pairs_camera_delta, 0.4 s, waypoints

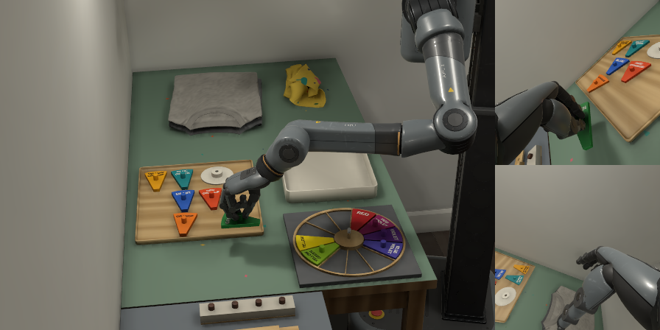R -69 -456 2084, 3 85 52, -98 -7 17, 96, tips 17 -13 122, 29 106 123, 6 107 125, -18 107 121. L -16 109 1898, -4 85 53, 100 7 -4, 2, tips 16 -37 124, 24 -53 124, 6 -58 125, -13 -42 56. Base. Camera 1189, -3 -85 -52

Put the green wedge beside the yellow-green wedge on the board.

R: position x=+0 y=+0 z=+0 rotation rx=+0.0 ry=+0.0 rz=+0.1 | L: position x=+58 y=+20 z=-34 rotation rx=-1.2 ry=-22.3 rz=-13.5 grip=-2 thumb thumb_x=+2 thumb_y=-14 thumb_z=-5 index index_x=-1 index_y=+8 index_z=-2 middle middle_x=+0 middle_y=+8 middle_z=-3 ring ring_x=+0 ring_y=+0 ring_z=+0 | base forward=+0 left=+0 turn_left=+0.0
